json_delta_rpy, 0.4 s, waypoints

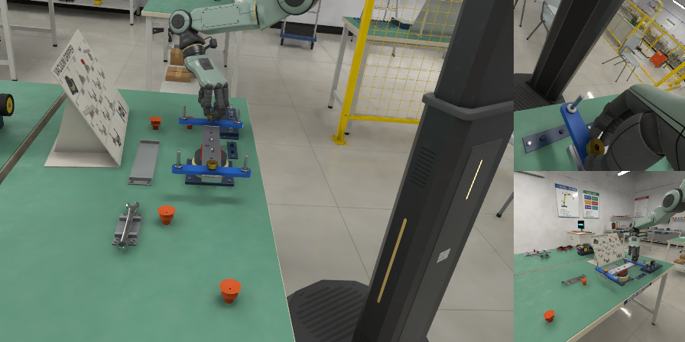R 445 358 922, -5 0 -100, -99 -10 5, 23, tips 19 35 149, 31 76 150, 9 77 150, -13 49 80. Base. Camera -626 1004 1432, 69 -54 -48, -56 -82 11

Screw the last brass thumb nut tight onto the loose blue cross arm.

{"arm": {"position": {"x": 0.3, "y": 0.0, "z": -0.3}, "grip": 0.04, "thumb": {"thumb_x": 1.5, "thumb_y": 18.3, "thumb_z": -5.3}, "index": {"index_x": -1.3, "index_y": -8.9, "index_z": -2.8}, "middle": {"middle_x": -1.0, "middle_y": -8.8, "middle_z": -3.2}, "ring": {"ring_x": 0.0, "ring_y": 0.0, "ring_z": -4.0}}, "base": {"forward": -0.1, "left": 0.0, "turn_left": 0.0}}
